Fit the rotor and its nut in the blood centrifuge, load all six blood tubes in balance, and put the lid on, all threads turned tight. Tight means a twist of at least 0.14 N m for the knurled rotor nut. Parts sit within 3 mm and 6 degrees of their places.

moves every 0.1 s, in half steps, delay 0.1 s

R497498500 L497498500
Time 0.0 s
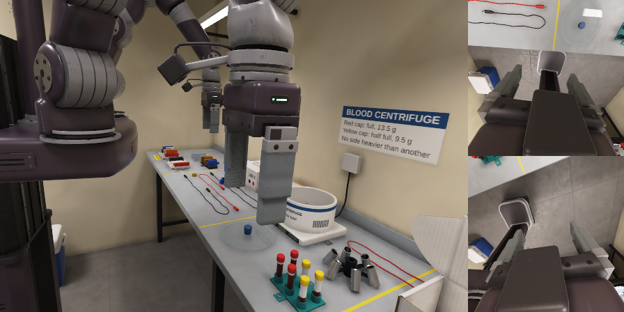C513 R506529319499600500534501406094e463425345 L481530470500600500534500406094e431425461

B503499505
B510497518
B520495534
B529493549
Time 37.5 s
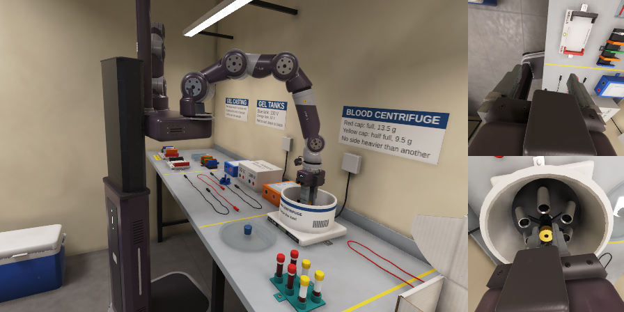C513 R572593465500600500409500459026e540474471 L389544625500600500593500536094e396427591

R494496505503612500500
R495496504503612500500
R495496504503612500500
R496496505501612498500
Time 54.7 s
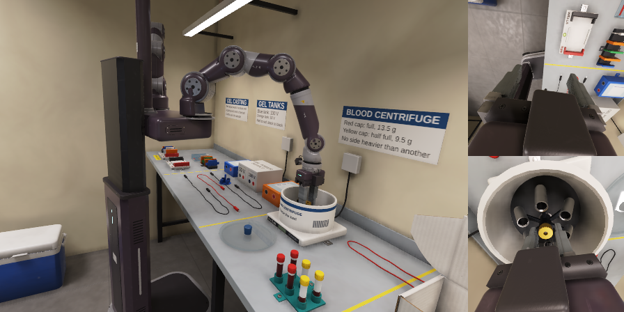C513 R571593466499600500416500446036e538475472 L389545625500600500593500536094e396427591

R497498500500388500500
R497498500500388500500
R500498500498390499500
R500498500498390499500
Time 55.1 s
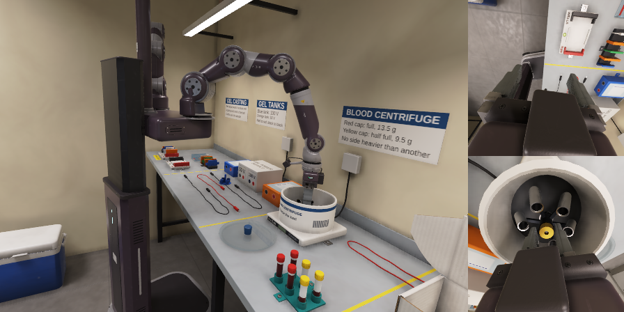C513 R571593466499600500484500401036e538475472 L389545625500600500593500536094e396427591

R498498499500390500500
R498498499500388500500
R498498499500388500500
R497498500500388500500
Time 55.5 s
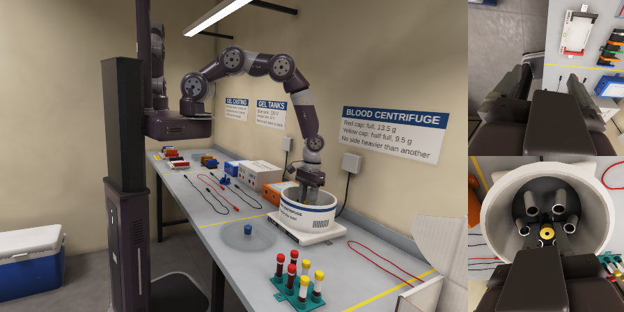C513 R571593466500600500562500422036e537475472 L389545625500600500593500536094e396427591

R497498500500388500500
R498498499498390499500
R500498500498388499500
R500498500500390500500
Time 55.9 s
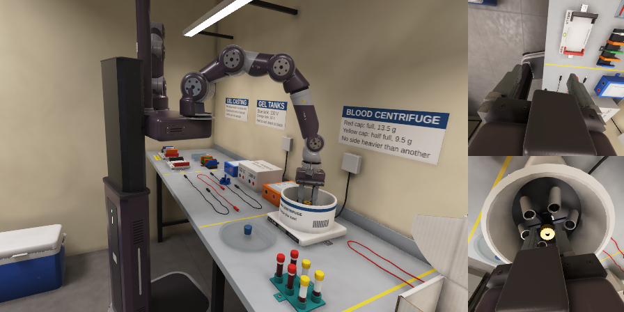C513 R571593466500600500600500495036e537475472 L389545625500600500593500536094e396427591

R498498499500390500500
R498498499500390500500
R498498499500388500500e507496498 Le501500498
R500498500501398498500
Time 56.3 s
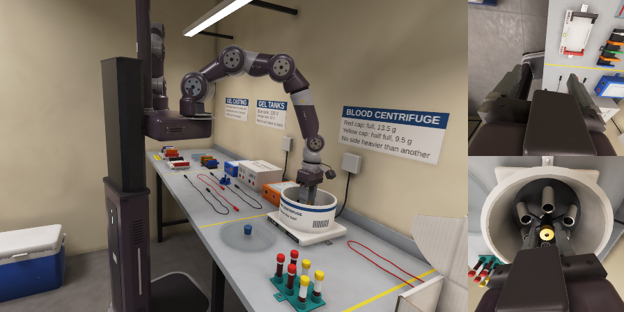C513 R571593466499600500578501563036e537475472 L389545625500600500593500536094e396427591

R497500500501436498500
R497500500500476500500
hold
R498498499500500500464
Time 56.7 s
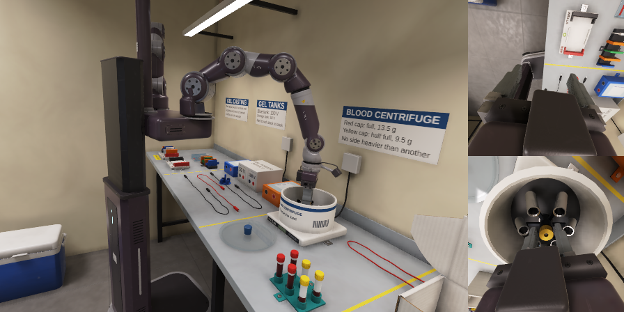C513 R571593466499600501539500592036e538475472 L389545625500600500593500536094e396428590

hold
hold
R499498502
R499498502500508500500
R499498502500546500500
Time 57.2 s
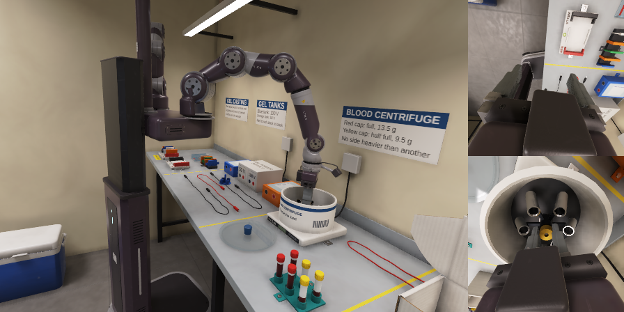C513 R571593466499600500539500592026e538475472 L389545625500600500593500536094e396428590

R499498502500588500500
R497498500500606500500
R497498500500612500500
R497498500500610500500
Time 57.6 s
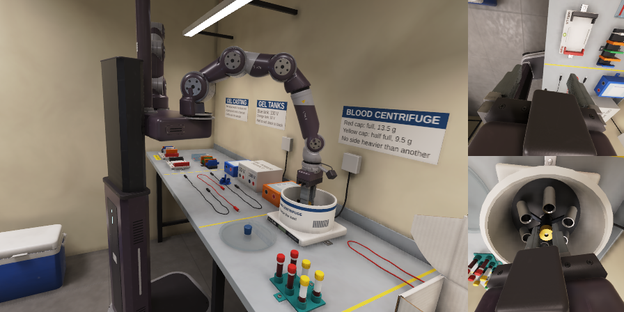C513 R571593466500600500574500567026e538475472 L389545625500600500593500536094e396428590

R496498499500610500500
R496498499502610501500
R496498499502608501500
R494498498500608500500
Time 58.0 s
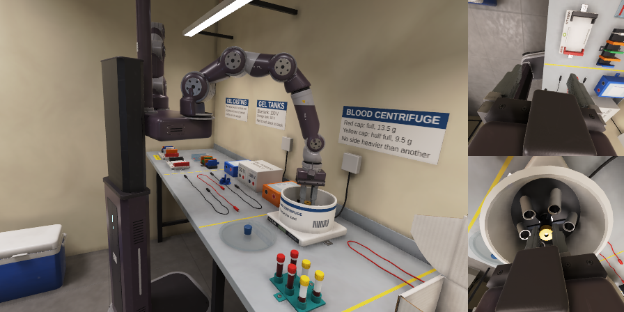C513 R572593466500600500598500480026e538475472 L389545625500600500593500536094e396428590

R493498500500610500500
R493498500502612501500
R493498500502612501500
R492498501502612501500
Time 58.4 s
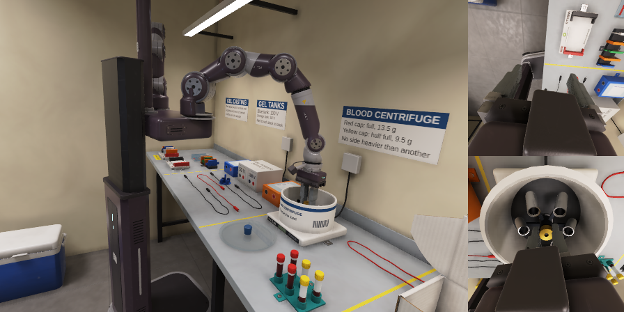C513 R572593466500600500552500415026e538475472 L390544625500600500593500536094e396428590

R492496501502612501500
R492496501502612501500
R490496503502610501500
R492496504502608501500
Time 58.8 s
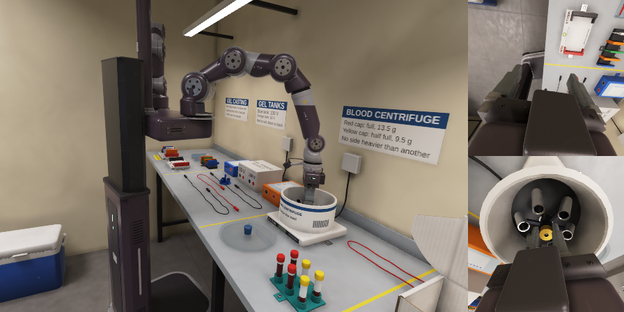C513 R572593465500600500471500404026e538475472 L390544625500600500593500536094e396428590

R492496504503610500500
R492496504503610500500
R492496504503608500500
R494496505503612500500
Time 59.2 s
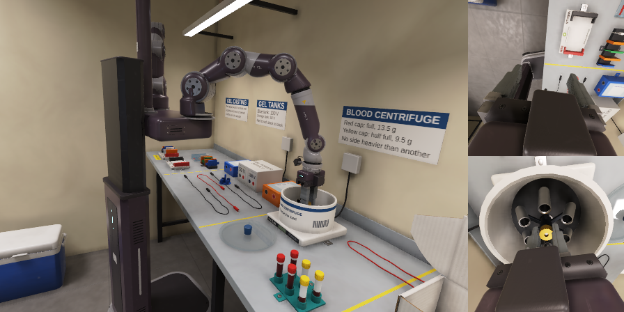C513 R572593465500600500410500456027e538475472 L389544625500600500593500536094e396428590

R496496502502604501500
R494496501502566501500
R496496499501526498500
hold
